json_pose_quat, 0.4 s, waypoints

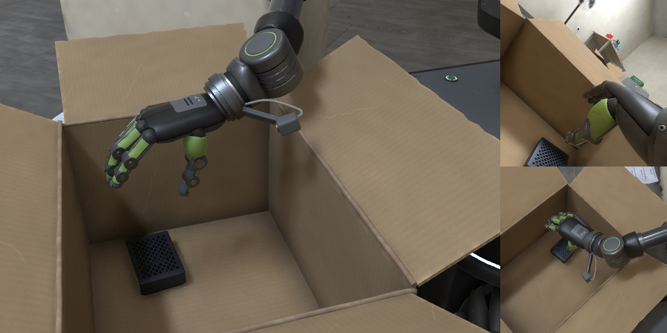R 533 -86 194, 40 5 -91, 91 7 41, 77, tips 16 3 113, 25 95 111, 6 97 114, -11 98 111, -29 94 93. Camera 577 492 584, -24 -80 -55, -96 30 -1
{"arm": {"position": [0.533, -0.086, 0.194], "rotation": [0.136, 0.662, 0.720, 0.158], "gripper": 0.077, "thumb": [0.016, 0.003, 0.113], "index": [0.025, 0.095, 0.111], "middle": [0.006, 0.097, 0.114], "ring": [-0.011, 0.098, 0.111], "little": [-0.029, 0.094, 0.093]}}

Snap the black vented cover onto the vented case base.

{"arm": {"position": [0.529, -0.072, 0.278], "rotation": [0.174, 0.652, 0.712, 0.195], "gripper": 0.076, "index": [0.025, 0.096, 0.111]}}
